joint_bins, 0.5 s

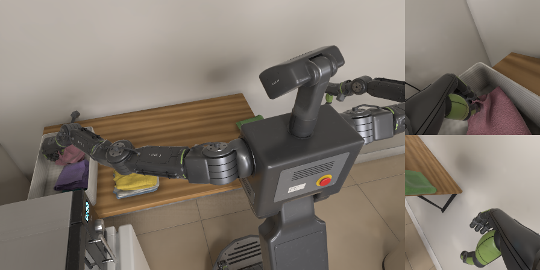R joints 58 99 -75 117 95 -23 -11, 417 -385 1001, 21 10 -97, 89 40 23, 53, tips 15 13 125, 21 81 125, 4 80 125, -12 81 122, -28 83 110. L joints 65 57 -60 26 47 -41 56, 538 764 953, 24 9 -97, -30 -94 -16, 0, tips 16 -37 126, 23 -52 126, 3 -51 126, -12 -47 122, -27 -49 109. Torso joints 479. Base. Camera -444 397 1863, 68 -19 -71, -29 -96 -3

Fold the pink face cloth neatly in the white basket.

128 128 128 128 128 128 128 140 128 128 128 128 128 128 128 128 128 128 128 128 128 128 128 123 138 126 149 122 108 148 0 128 128 128 128 128 128 128 128 128 128 128 128 128 128 128 128 128 128 128
